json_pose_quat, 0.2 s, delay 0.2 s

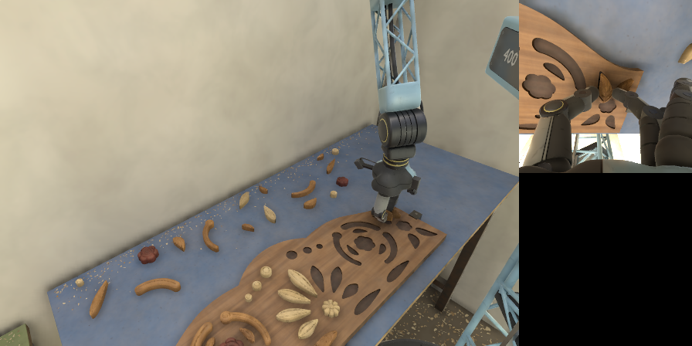R 215 -301 60, -8 -12 -99, -50 -86 14, 21, tips 0 -24 175, 30 117 164, 0 21 178, -30 113 167. Base. Camera 404 424 661, 20 -80 -56, -98 -21 -4
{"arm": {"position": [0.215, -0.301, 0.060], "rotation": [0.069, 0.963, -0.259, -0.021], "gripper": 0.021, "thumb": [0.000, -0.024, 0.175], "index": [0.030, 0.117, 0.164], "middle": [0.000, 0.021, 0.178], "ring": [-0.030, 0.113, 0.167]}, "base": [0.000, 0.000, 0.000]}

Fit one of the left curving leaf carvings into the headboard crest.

{"arm": {"position": [0.214, -0.301, 0.051], "gripper": 0.007, "thumb": [0.000, -0.021, 0.175], "index": [0.030, 0.118, 0.163], "middle": [0.000, 0.018, 0.177], "ring": [-0.030, 0.117, 0.163]}}
